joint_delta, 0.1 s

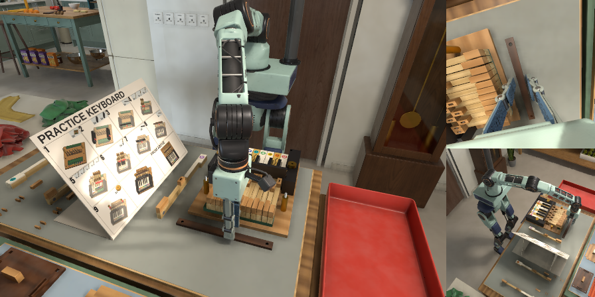R joints -4 73 21 47 -23 62 -71, 692 146 53, 1 1 -100, 100 4 1, 30. Torso joints 437. Base. Camera 1150 294 579, -79 -30 -54, -35 94 0

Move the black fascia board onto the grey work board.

R504468503515505518501505 B500500500
